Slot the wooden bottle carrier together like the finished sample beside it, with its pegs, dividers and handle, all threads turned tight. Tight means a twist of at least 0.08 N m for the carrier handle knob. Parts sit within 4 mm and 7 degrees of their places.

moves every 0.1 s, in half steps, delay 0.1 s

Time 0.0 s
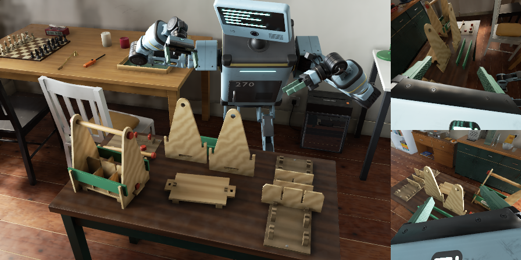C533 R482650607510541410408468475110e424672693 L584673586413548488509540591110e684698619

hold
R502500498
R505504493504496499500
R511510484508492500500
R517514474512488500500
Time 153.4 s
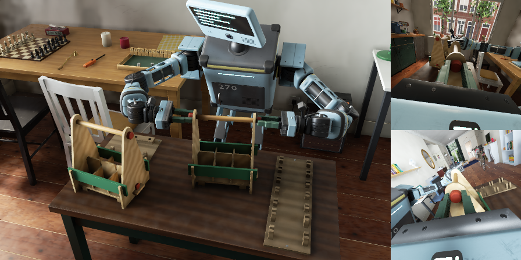C533 R491677553599500485486531406027e426687637 L550678542402495517516513598027e650707590

R500500500603502486500 L498500500458498506500
R500500500603502486500 L498500498458498506500
R500500500601502486500e497472505 L498500498461498508500
R502500500599502487500 L500500500461496508500
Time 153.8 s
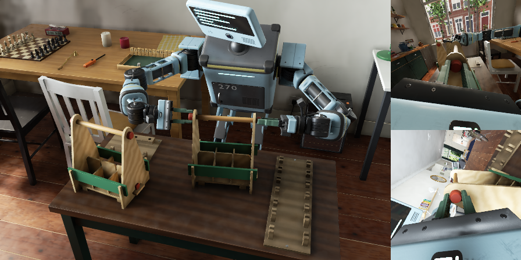C533 R491677553599500486494590456027e426682637 L550678542402496518514544589027e648710590

R502500500602500488500 L500498500459496508500
R500500500601500486500 L500498498458496506500
R500502500601502486500e502472500 L500500498460498506500
R500502500602502488500 L500500500461498508500
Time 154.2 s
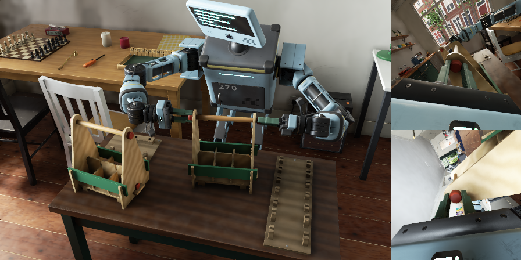C533 R492677553599500486505595530027e426677637 L550678542402496517509570571027e646712590

R500502500602500488500 L500500500459496508500
R500502500601500486500 L500498498459496508500
R500502500601502486500e506474499 L500498498461498508500e494508501
R500502500602502488500 L500498500461498508500
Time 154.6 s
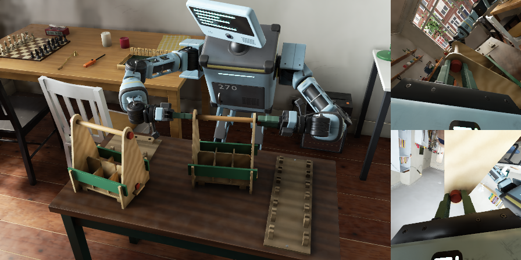C533 R492677553599500485513546588027e427671637 L550678542402496517504589546027e644715590

R500502500601500486500 L500498500461496508500
R500502500601500486500 L500500500461496510500
R500502500601502486500e510472498 L500500500461498510500
R500502502601502486500 L500498500459498508500
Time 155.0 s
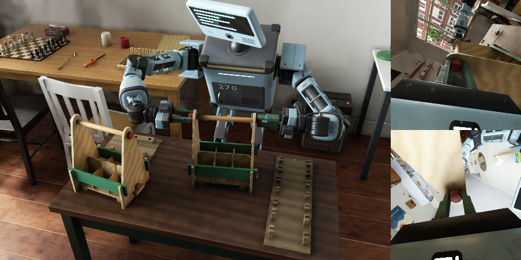C533 R492677553599500486514470594027e429666636 L550679542401495517498598518027e643717590

R500502502602502488500 L500498500459498508500
R500502502593500488500 L500498500463498507500
R500502500558500493500 L500498500479498506500
L500498500493500504500
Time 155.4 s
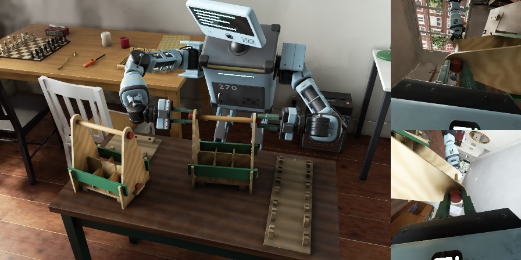C533 R492677553599500485507412548027e431661635 L550678542402495517493599487027e641719590

hold
hold
R500502502500500502510 L500500500502500500510
hold
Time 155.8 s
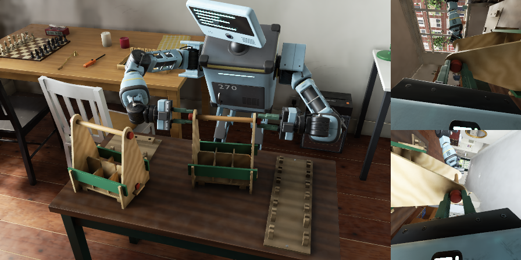C533 R492677553599500485506409540027e431661635 L550678542401495516492598484027e640719590

hold
hold
R500498500492500502500 L500500500506502499500
R500498500458500504500e491516504 L500500500542502494500
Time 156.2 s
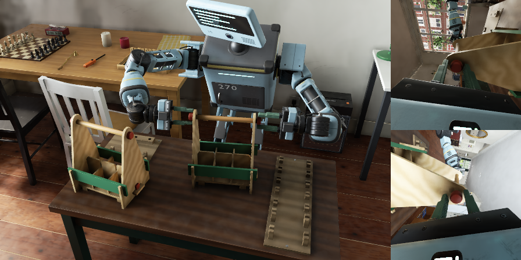C533 R492678553599501485506408540037e431661635 L550678542401495516493598484037e640719590

R500500498422498509500 L500500500581504488500
R500502498407498512500 L500500500599504487500e526474499
R500500500403500513500 L500500500603504486500
R500500502403500515500 L500500502603504486500
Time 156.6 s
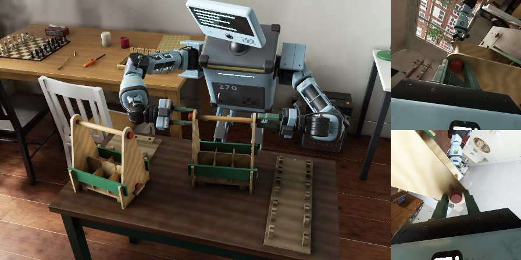C533 R492678553599500486511439578037e429665636 L550678542402495517501594535037e644715590

R500498500403498515500 L500500500601504486500
R500500498403498513500 L500500500601504486500
R500500498403498513500e496520501 L502502500601504484500
R500500500403500513500 L500500500601504484500
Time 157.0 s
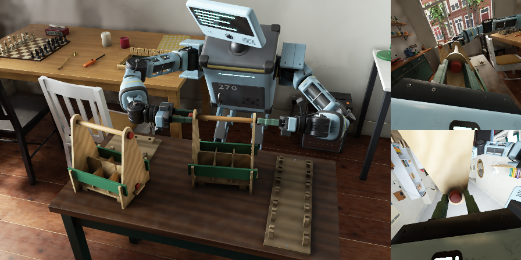C533 R492677553599501486514510599037e427671636 L550678542402495517513541590037e648710590

R500498502403500513500 L500500500603504486500
R500502500405498513500 L500502500603504486500e516470499
R500500498403498513500 L502500500601504486500
R500500500403500513500e498520498 L502500500601504486500
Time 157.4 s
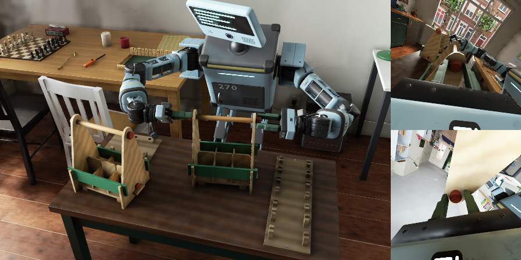C533 R492677553599500486509575565037e426676637 L550678542402495517517464592037e652704590

R500500500403500513500 L500500500601504486500
R500500500403500513500 L500500500601506486500
R500500500403498513500 L500500500603506486500
R500500500403498515500e500516500 L500500500603504484500e511470502
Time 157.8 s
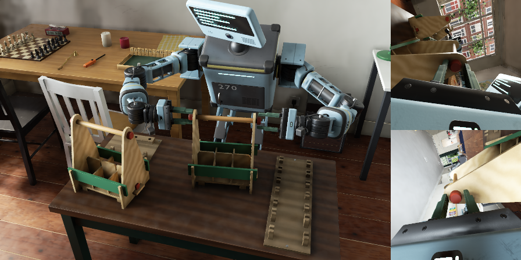C533 R492677553599500485499600497037e426681637 L550678542402495517512409539037e654699590

R500500500403500513500 L500498500603504484500
R500498500403500513500 L500498500601504486500
R500500500403500513500 L500502500601504486500
R500500500403498513500e504518499 L500500500601506486500e506470499
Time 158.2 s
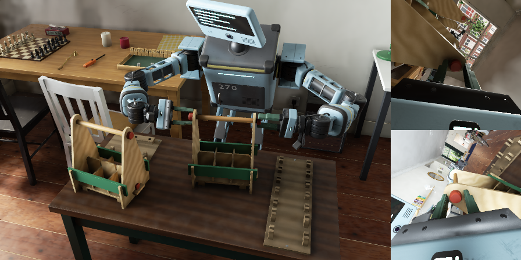C533 R492677553599500485489571430037e426686637 L550678542402495517499407463037e656693590

R500502500403498513500 L500500500603506484500
R502498500403500513500 L500500500603504484500
R502500500403500513500 L500500500601504486500
R500500500403498513500 L500500500601504486500
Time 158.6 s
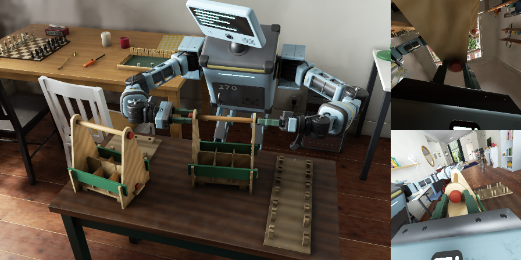C533 R492678553599500485485503401037e427691636 L550678542402495517486461409037e657687590

R500500500403500515500e506518499 L500500500601506486500
R500500500403500513500 L500500500603506486500
R500500502409498512500 L500500500595504485500
R500502500445500509500 L500502500557502491500
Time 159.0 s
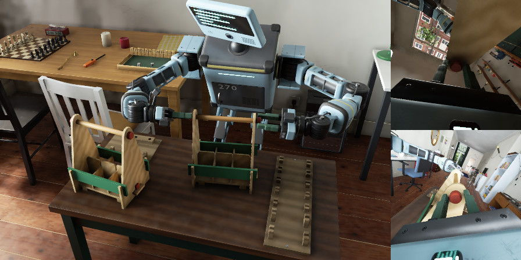C533 R492677553599500485489434426037e429696635 L550678542402495517482538409037e657682590

R500498500482500503500 L500500500520502498500
hold
L500500500
R500500500500500500463 L500500500498500500463
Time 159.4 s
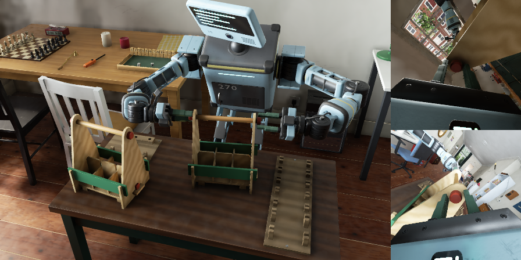C533 R492677553599501486493417445037e430697635 L550678542402495517483561422037e657681590

hold
hold
hold
R500500500508500498500 L500500500494500499500
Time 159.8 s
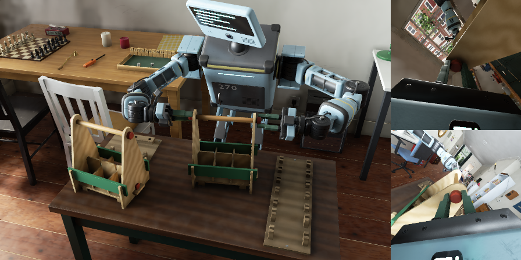C533 R492677553599501486493417445027e430697635 L550678542402495517483560422027e657681589

R500500500542500494500e493486505 L500500500458498504500
R500500500579502488500 L500500500421496512500e500512500
R500500500595502487500 L500500500405494515500
R500500500599500487500 L500500500401494515500
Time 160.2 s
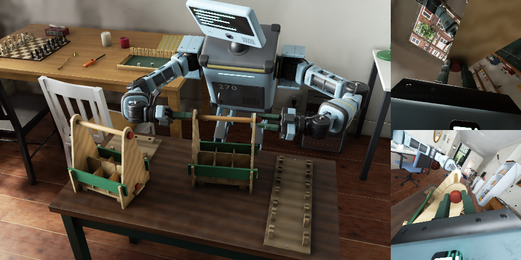C533 R492678553599500485489439422027e429695636 L550678542402495517482533407027e657682589

R500502500599500487500 L500500500401494513500
R500500500599502487500 L500500498401494513500
R500500500599502487500e491474506 L500500498401494515500
R500500500599502487500 L500500500401494515500
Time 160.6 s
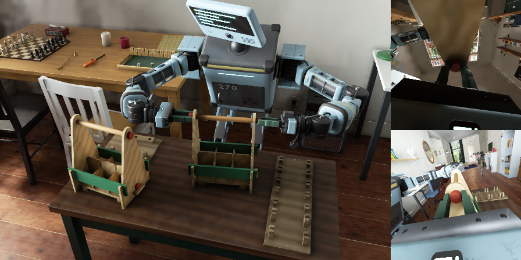C533 R492677553599500486486511402027e428691636 L550678542402496518486458410027e657687589

R500502500599502487500 L500500500401494515500e498518500
R500502500597502487500 L500498498401494515500
R498502500599500487500 L500500498401494515500
R498500500599500487500e498472500 L500498500401496515500
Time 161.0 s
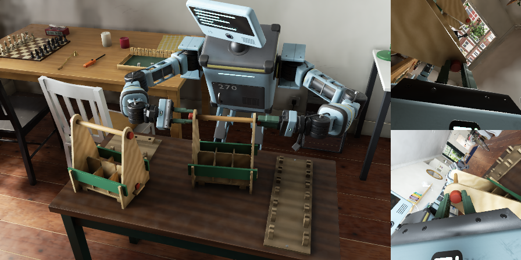C533 R492677553599500485491576436027e426686637 L550679542402496517497407464027e656692589

R500500500600500489500 L500498500401496515500
R500500500600500489500 L500500500401496517500
R500502500597502487500 L500500500403496517500
R498502500599502487500e500472502 L500498500401496515500e492522500
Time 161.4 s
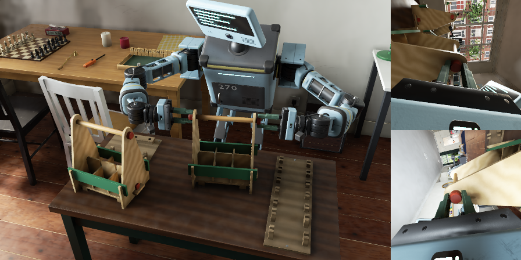C533 R492677553599500486501600506027e426680637 L550679542402496517510408537027e654698590

R498500500600500489500 L500498500401496515500
R500500500592500490500 L500500500407496514500
R500502500558500493500 L502500500443496509500
hold
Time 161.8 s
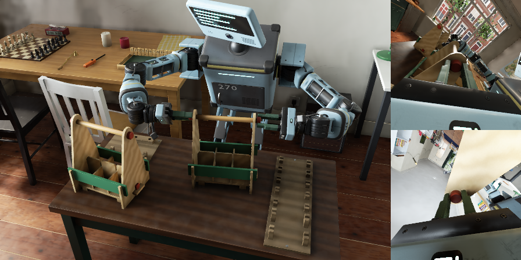C533 R492677553599500485511569572027e426675637 L550678542402495517518458589027e652704590

hold
L500500498500500500500
hold
hold
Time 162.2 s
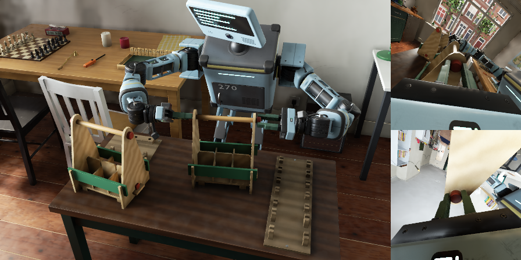C533 R492677553599500485511562577027e427675637 L550678542402495517518466592027e652704590

R498500500500500500510 L500500500500500500510
hold
R500500500
hold
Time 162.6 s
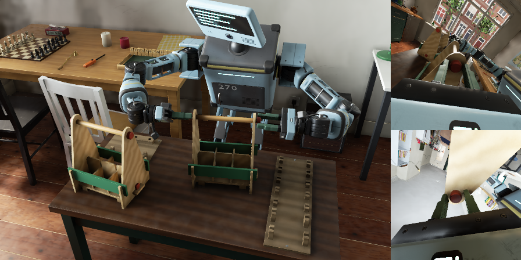C533 R491678553599500485512562577037e426675637 L550678542402495517518466592037e651704590

R500500500494500501500 L500500500508500498500
R500500500458500506500 L500500500542502494500
R500500500421498512500 L500500500579502488500
R500500500405498515500e498516502 L502502500597504485500
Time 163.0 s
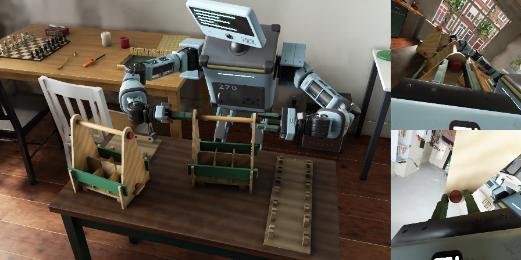C533 R492678553599500485510573568037e426676637 L550678542402495517518453587037e652703590

R500500500403500513500 L500500500599504487500e512468500
R500498500403500513500 L500500500599504487500
R500500500403498513500 L500500500599504487500
R500500500401498513500 L500502500599504485500
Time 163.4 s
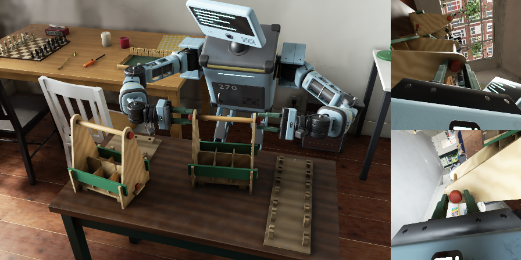C533 R492678553599500485501599511037e426680637 L550678542402495517512409540037e655697590

R502500500409500512500 L500500500591504486500
R500500500444500507500 L500498500558504493500
R500500500482500503500 L500500500520502498500
hold
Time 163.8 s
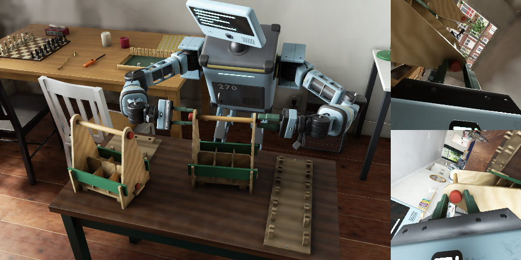C533 R492677553599500485492582444037e426685637 L550678542402495517500405470037e656693590

R500500500500500500500
hold
hold
R500500500500500500463 L500500500500500500463
hold
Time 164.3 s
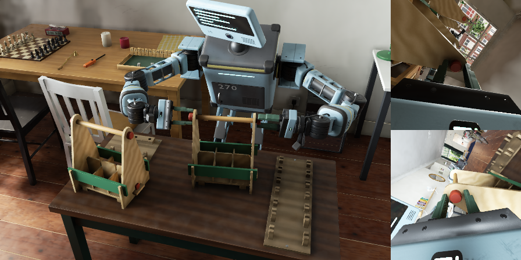C533 R492678553599501485491581443037e426685637 L550678542402495517500405469037e656693590

hold
R500500500
R500500500508500498500 L500500500492500500500
R500500500546500493500e500482498 L500500500456498505500
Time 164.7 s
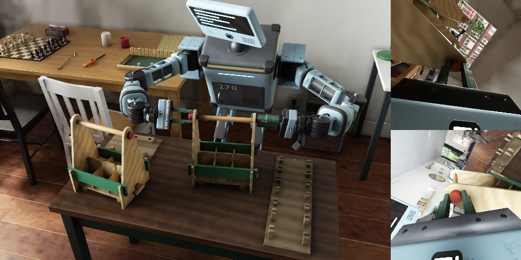C533 R492678553599501485491581442027e426685637 L550678542402495517500405469027e656693590

R500500500583500488500 L500500500417496512500
R500500500599502487500 L500500500401496515500e496522503
R500500500603502486500 L500500500399496516500
R500500500603500486500 L500498500397494516500
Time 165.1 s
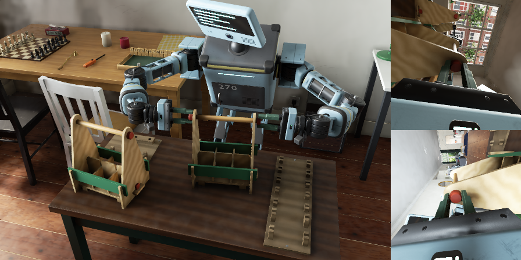C533 R492677553599500485499600492027e426681637 L550678542402495517508402520027e655697590

R500500500604500488500 L500500500397494516500
R500502500604502488500e502468500 L500500500397496514500
R500502500603502486500 L500500500397496514500
R498502500603500486500 L500500500397496516500
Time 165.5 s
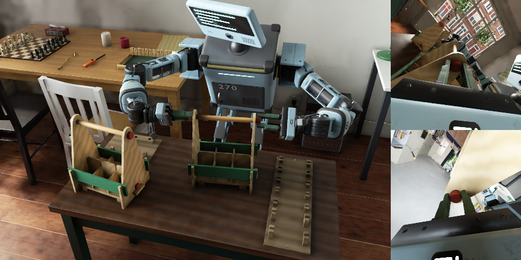C533 R492677553599500485510576565027e426676637 L550678542402495517517447583027e652703590

R500502500606500487500 L500500498397496516500e488526500
R500502500606502487500 L500500498399494514500
R500502500597502487500e506474499 L500500500405494513500
R500502500560500492500 L500500500441496510500
